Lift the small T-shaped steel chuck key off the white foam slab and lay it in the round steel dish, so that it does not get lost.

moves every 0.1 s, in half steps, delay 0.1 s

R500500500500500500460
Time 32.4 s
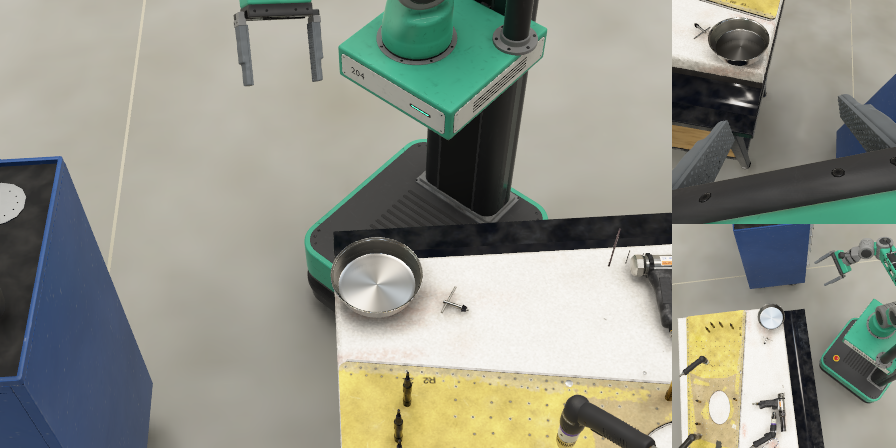C552 R464784540506568427409474467110e533714623

R507500491502498500460
R520502477504494503460
R537506457506490503500
R549508443508488503460
R561510432512484504460
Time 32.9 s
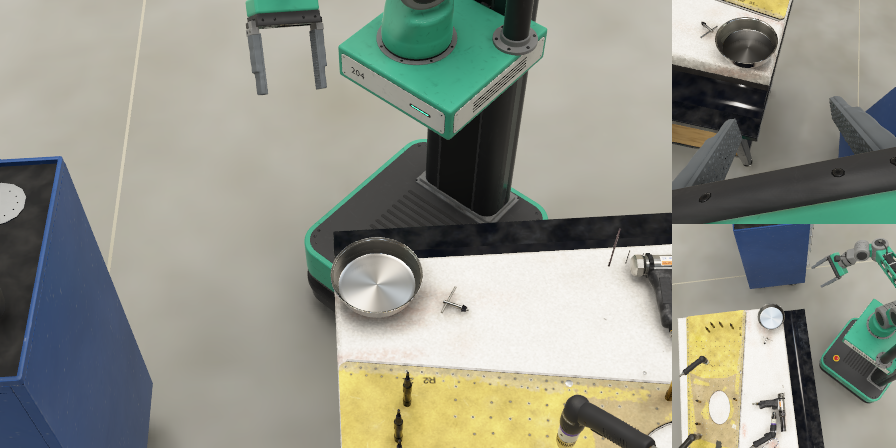C552 R469785534509571430411474462089e533714624

R568512425513482506460
R571514422511482506500
R571514420511482506500
R571516420511482506500
R571516420513482506500
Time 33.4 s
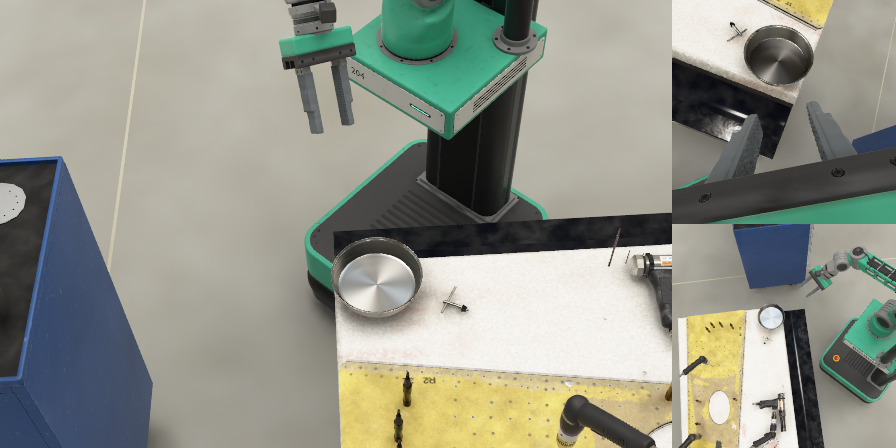C552 R486789515516579440420475446045e528713625

R573518420514480504500
R569518420512480504500
R569522421512482504500
R569524421511482506500
R569526421511482506500
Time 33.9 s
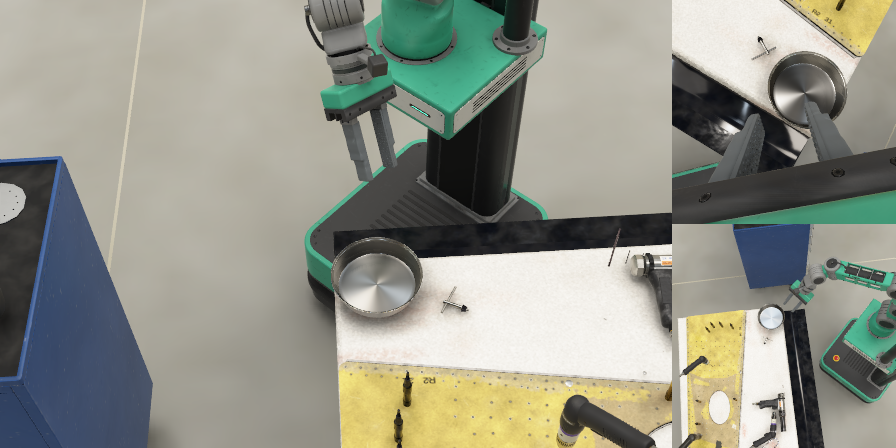C552 R504793495521586453431479431044e519714612

R568528423511480506500
R566534423512480504500
R566540423512482504500
R557544434512484504500
R548544449510486503500
